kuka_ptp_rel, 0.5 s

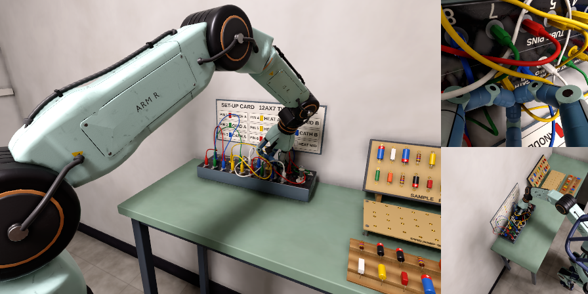R joints 6 46 66 39 55 -94, 657 57 89, 20 49 -85, 35 78 53, 0, tips 0 -8 131, 9 2 134, -7 3 134. Torso joints 231. Base. Camera -66 -344 428, 71 61 -34, 64 -76 -3

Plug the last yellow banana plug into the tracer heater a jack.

PTP_REL {A1 -3.21, A2 1.95, A3 -4.98, A4 -12.95, A5 1.72, A6 11.30}
GRIP(8.3)
SET_thumb({thumb_x 0.0, thumb_y 1.0, thumb_z -0.6})
SET_index({index_x -0.7, index_y -0.2, index_z -1.0})
SET_middle({middle_x -0.1, middle_y -0.1, middle_z -0.9})
